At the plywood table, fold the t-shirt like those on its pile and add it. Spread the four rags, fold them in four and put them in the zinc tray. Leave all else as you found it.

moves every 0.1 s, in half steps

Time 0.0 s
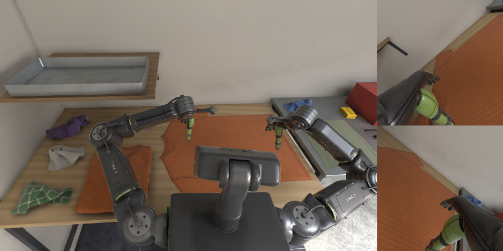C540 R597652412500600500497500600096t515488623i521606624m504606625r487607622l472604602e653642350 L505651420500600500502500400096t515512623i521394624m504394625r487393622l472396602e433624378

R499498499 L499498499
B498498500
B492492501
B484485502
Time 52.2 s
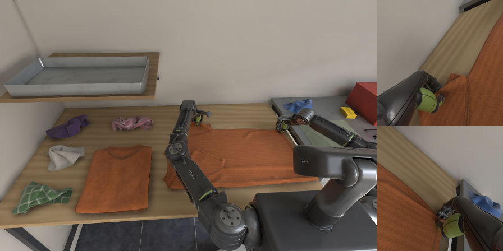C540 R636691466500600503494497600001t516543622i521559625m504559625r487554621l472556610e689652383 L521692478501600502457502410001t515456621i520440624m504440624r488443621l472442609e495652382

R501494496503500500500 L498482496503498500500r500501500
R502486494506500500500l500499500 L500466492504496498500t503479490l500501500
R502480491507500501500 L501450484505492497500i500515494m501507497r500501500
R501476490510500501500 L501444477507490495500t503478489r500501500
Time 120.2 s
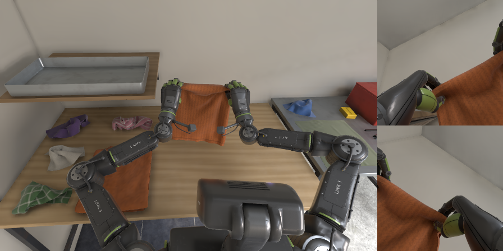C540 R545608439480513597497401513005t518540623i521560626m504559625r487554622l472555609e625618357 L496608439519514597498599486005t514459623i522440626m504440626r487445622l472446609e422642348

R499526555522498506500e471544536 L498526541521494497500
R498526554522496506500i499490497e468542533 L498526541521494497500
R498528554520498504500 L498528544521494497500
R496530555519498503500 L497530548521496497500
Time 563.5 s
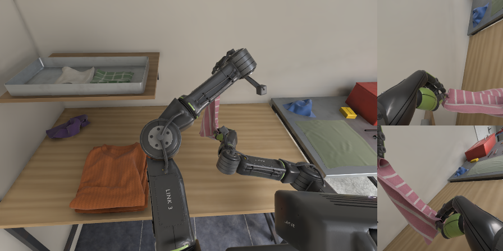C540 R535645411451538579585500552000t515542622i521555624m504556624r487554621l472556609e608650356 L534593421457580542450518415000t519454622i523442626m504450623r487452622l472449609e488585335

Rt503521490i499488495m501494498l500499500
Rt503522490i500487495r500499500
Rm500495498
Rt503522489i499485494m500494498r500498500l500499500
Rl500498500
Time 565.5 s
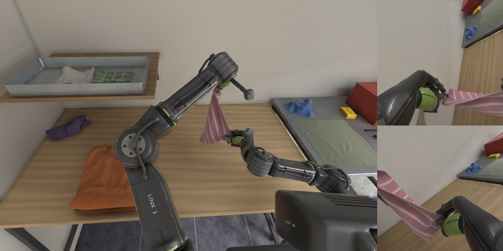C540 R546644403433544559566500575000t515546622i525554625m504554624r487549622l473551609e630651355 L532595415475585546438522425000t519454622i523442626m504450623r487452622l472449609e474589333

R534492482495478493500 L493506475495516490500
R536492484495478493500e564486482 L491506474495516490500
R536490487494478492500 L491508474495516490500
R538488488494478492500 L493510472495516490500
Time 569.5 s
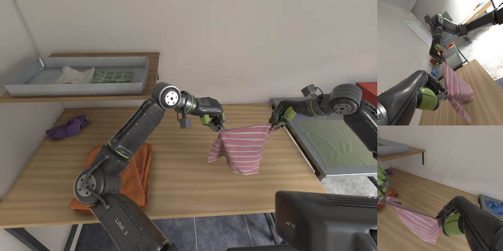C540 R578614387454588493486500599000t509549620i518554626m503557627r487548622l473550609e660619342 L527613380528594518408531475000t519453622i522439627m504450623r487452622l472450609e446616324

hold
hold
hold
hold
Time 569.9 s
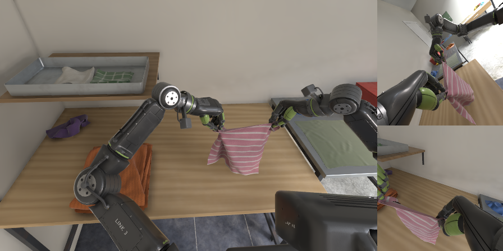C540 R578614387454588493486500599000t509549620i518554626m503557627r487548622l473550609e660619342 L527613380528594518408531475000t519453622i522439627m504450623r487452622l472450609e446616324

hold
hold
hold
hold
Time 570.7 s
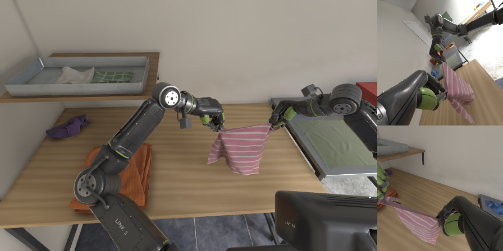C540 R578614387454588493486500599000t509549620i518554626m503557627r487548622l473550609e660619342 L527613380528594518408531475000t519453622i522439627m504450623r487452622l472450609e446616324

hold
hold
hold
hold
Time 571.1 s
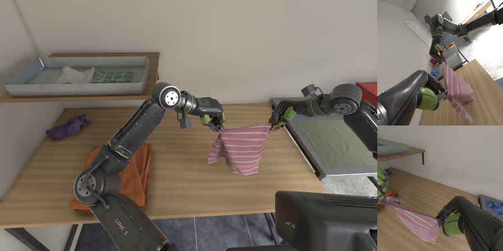C540 R578614387454588493486500599000t509549620i518554626m503557627r487548622l473550609e660619342 L527613380528594518408531475000t519453622i522439627m504450623r487452622l472450609e446616324

hold
hold
hold
R504498504501502501500 L497498503501494501500
R503498508 L499498507500486500500
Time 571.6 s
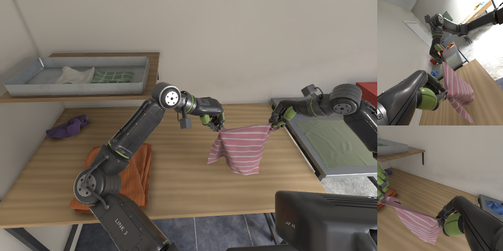C540 R578614387454588494486500599000t509549620i518554626m503557627r487548622l473550609e660619342 L527613381527594519409532474000t519453622i522440627m504450623r487452622l472450609e446616324

R504498514504502501500 L499498513499478501500
R504496517506502502500 L499500516499474501500
R504496520506502502500 L500500518499472501500
R504496520507502501500 L500498521497472500500
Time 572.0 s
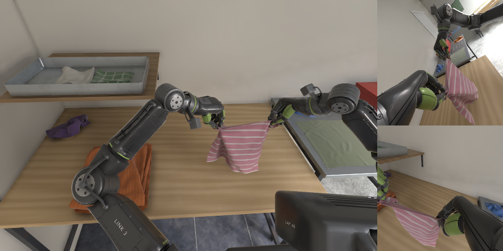C540 R578613391453588497486496599000t509549621i518554626m503557627r487548622l473550609e660620343 L528613384524595522415531458000t519453622i522440627m504450623r487452622l472450609e446614323

R503498521507502501500 L500498521497472500500
R501498523506502502500 L499498523499472499500e503482497
R501496523506500502500 L499498523499472499500e502478494
R501496523507500501500 L499498523499470499500e506482500
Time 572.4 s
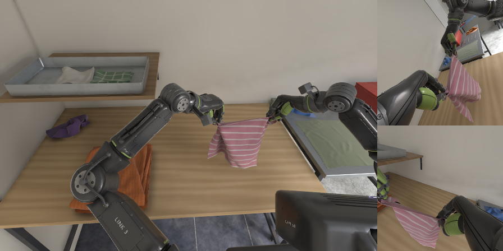C540 R578613395452588501486492599000t509549621i518554626m503557627r487548622l473550609e659621343 L528613389521595524425531441000t519453622i522440627m504450623r487452622l472450609e447610323

R501498523507502501500 L500498524500470500500e510484504
R501500523507502501500 L499498526500472500500
R501500525507502501500 L497498527499472499500
R500498527 L497498527497472497500
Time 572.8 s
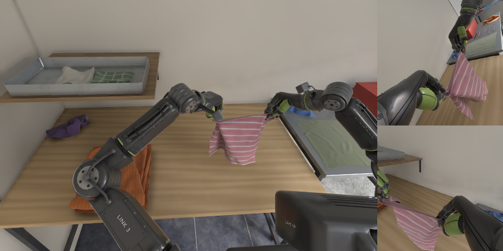C540 R578613401452588505486487598000t509549621i518554626m503557627r487548622l473550609e658621344 L528613395517595527439531427000t518453622i522440627m504449624r487452622l472450609e449607324

R500500527506502500500 L497498527498472496500
R500500527507502501500 L496500529500470497500
R500500527507500501500 L496500529500470497500
R500500527507500501500 L496500529500472494500
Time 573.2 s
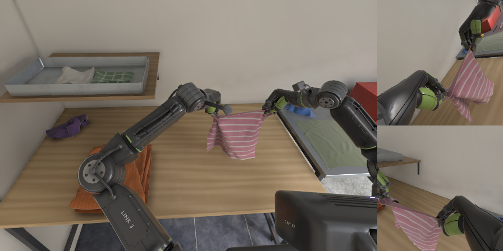C540 R577613407452588508486483598000t509549621i518554626m503557627r487548622l473550609e656622346 L528613401514595528456532416000t518453622i522440627m504449624r487452622l472450609e452605326

R500500530507502501500 L496500529500472494500
R500500530507502501500 L495500530500472494500
R500502530507502501500 L495500530500472494500
R500502530507502501500 L496500531501472493500
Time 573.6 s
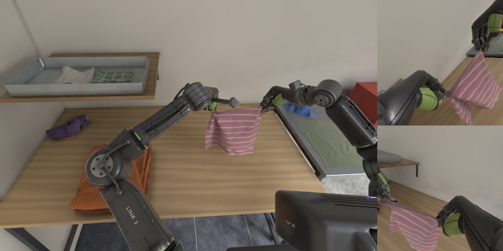C540 R577614413452587513487478597000t509549621i518554626m503557627r487548622l473550609e654623347 L527614408513594530475532409000t518453622i522441627m504449624r487452622l472450609e456603329

R499500531507502501500 L495500533502472494500e522486511
R499500531507500501500 L493500532502472494500
R500500530507500501500 L495498530502472494500
R500500530507502501500 L495500530504472496500
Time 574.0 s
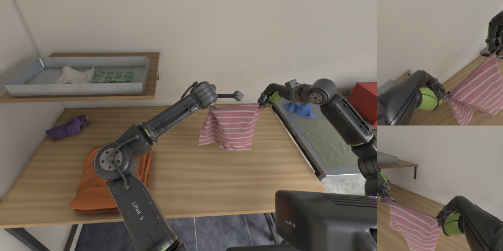C540 R577614420452586517486474596000t509549621i518554626m503557627r487548622l473550609e652624348 L527614415512594533495534406000t518453622i522441627m504449624r487452622l472450609e460601331

R499500531510502501500 L496500531504472496500
R499500531510502501500 L493500532504470496500
R499500531509500502500 L493500532505472494500
R499500531507500501500 L493500532505472494500
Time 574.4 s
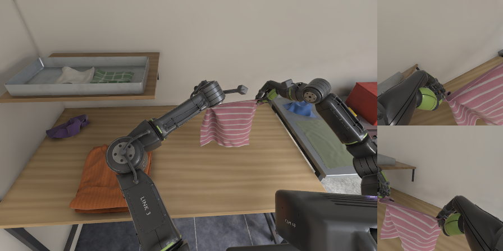C540 R576614427452585522487468594000t509549621i518554626m503557627r487548622l473550609e649625350 L526614422509592538515536408000t518453622i522441627m504449624r487452622l472450609e466600335

R500500533508500500500e492496503 L493500532507472495500
R500498533510500501500e492498503 L493500532507472495500m501506497
R502498531509500502500e485506508 L493500532507472495500
R500500530509500502500e485508508 L495502530507474495500
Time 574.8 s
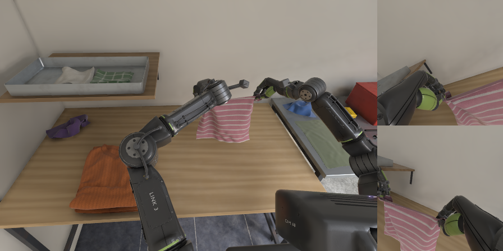C540 R576614434451584526486463592000t509548621i518554626m503557627r487548622l473550609e647625351 L525615429505590543534539414000t518453622i522441627m504448624r487452622l472450609e473600338

R499500526507502501500 L494500524507478495500
R498500517506502500500 L497498516505484497500
R499500507 L496498507
hold
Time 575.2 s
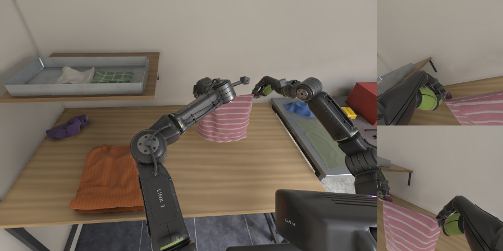C540 R576615439452583529486460591000t509548621i518554626m503557627r487548622l473550609e645625352 L525615434502589546545540420000t518453622i522441627m505448624r487452622l472450609e478600341

R501496499501500501500
hold
hold
hold
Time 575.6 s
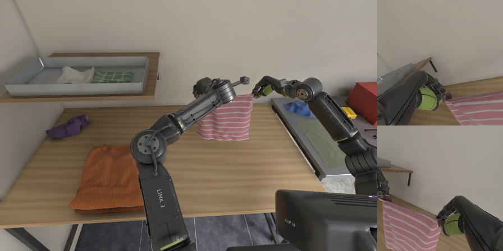C540 R576614439451582529486459590000t509548621i518554626m503557627r487548622l473550609e645625352 L524615434502589546545540420000t518453622i522441627m505448624r487452622l472450609e478600341

R500498497
hold
hold
hold
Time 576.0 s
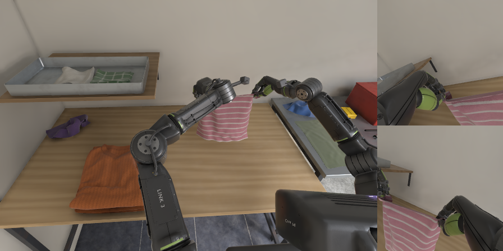C540 R576615439451582529486459590000t509548621i518554626m503557627r487548622l473550609e645625352 L525615434502589546545540420000t518453622i522441627m505448624r487452622l472450609e478600341

hold
hold
hold
hold
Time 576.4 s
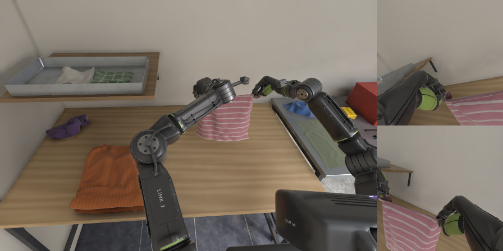C540 R576615439451582530486459590000t509548621i518554626m503557627r487548622l473550609e645625352 L525615434502589546545540420000t518453622i522441627m505448624r487452622l472450609e478600341

hold
hold
hold
hold
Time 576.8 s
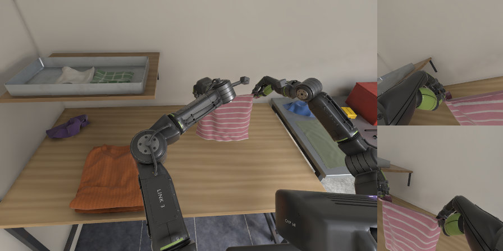C540 R576615439451582530486459590000t509548621i518554626m503557627r487548622l473550609e645625352 L524615434502589546545540420000t518453622i522441627m505448624r487452622l472450609e478600341

hold
hold
hold
hold
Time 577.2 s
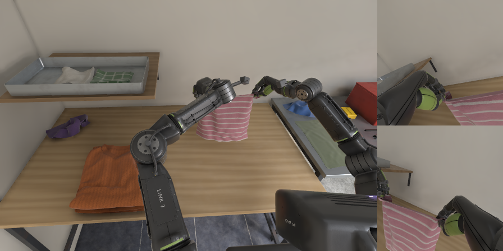C540 R576615439451582530486459590000t509548621i518554626m503557627r487548622l473550609e645625352 L524615434502589546545540420000t518453622i522441627m505448624r487452622l472450609e478600341

hold
hold
hold
hold
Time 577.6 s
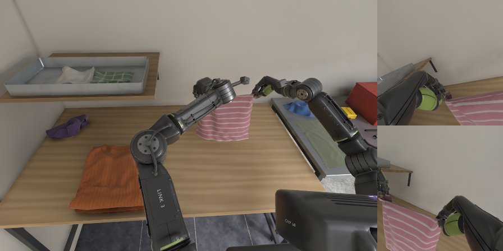C540 R576615439451582530486459590000t509548621i518554626m503557627r487548622l473550609e645625352 L524615434502589546545540420000t518453622i522441627m505448624r487452622l472450609e478600341

hold
hold
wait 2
R500504503 L497504500501500501500
R500512506501500501500 L498512506
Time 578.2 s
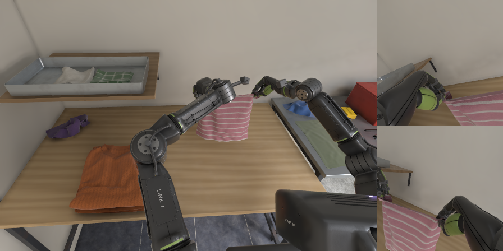C540 R576615439451582530486459590000t509548621i518554626m503557627r487548622l473550609e645625352 L524616434502589546545541420000t518453622i522441627m505448624r487452622l472450609e478600341

R500524506503500500500 L496524507500498503500
R500534503503500500500 L497534503500498503500e502510504
R501542496 L500542494500498503500e495512503
R502544486501500499500 L499544486500498503500e490514502
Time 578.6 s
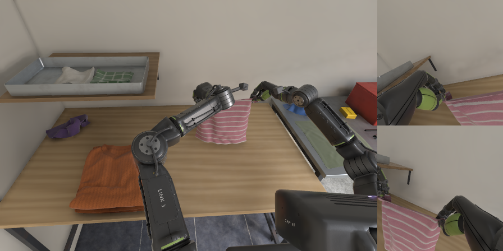C540 R576622440451582531486458590000t509548621i518554626m503557627r487548622l473550609e646630352 L524623435500588547545542421000t518453622i522441627m505448624r487452622l472450609e478602342

R503542476503500497500 L499546477
R502544467501500496500 L500546470500500503500
R502544462501500496500 L501546463497500503500
R502546456500502494500 L502548456497498503500
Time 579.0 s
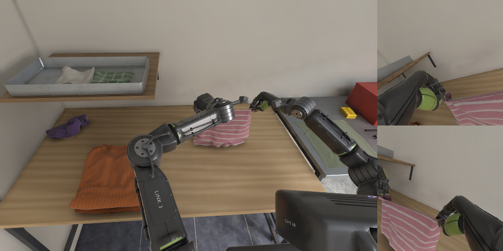C540 R576632435454583532485457589000t509548621i518554626m503557627r487548622l473550609e652636349 L525632430498589546545542421000t518453622i522441627m505448625r487452622l472450609e474605341

R503546452501502493500 L503546452497498503500
R503542449501500493500 L503544449497498503500
R502540446501500493500 L501544448497498503500e486506495
R501540445501500493500 L501544448497498503500
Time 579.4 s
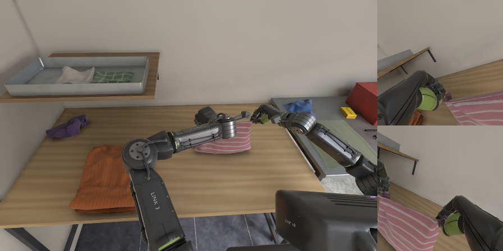C540 R577642424458585533484457589000t509548621i518554626m503557627r487548622l473550609e658641344 L525642419495589545545542421000t518453622i522441627m505448625r487452622l472450609e470608340

R502542446501500493500 L502540446497498503500
R502542446500500494500e526514477 L502542446497498503500
R501542445500500494500e526510477 L502544446497498503500
R502540446501500493500e521514479 L503544449497498503500
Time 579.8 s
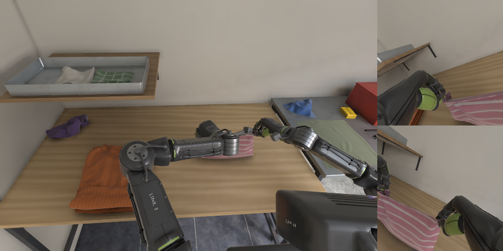C540 R577651413462586534483457589000t509548621i518554626m503557627r487548622l473550609e664644339 L526651408493589544545543422000t518453622i522441627m505448625r487452622l472450609e468610340

R503542449500500492500 L503544449497498503500
R501542448498500493500 L503544449497498503500
R503542449500502494500 L503544449496500504500e503514505
R501544450501500493500 L503544449e506512505
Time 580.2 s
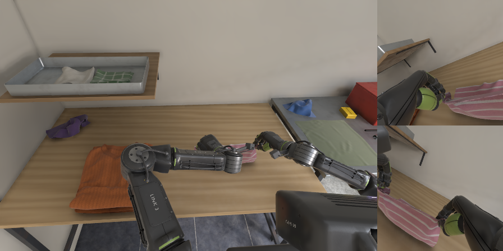C540 R578661403467588535482458589000t509549621i518554626m503557626r487548622l473550609e668648335 L527661398490590543545542421000t518453622i522441627m505448625r487452622l472450609e468614341

R501544450501500493500 L501544450496498502500
R500542449500500492500 L503546452496498502500
R501542450500500492500 L503546452496498502500
R502542453501500493500 L502544453496498502500e518520510
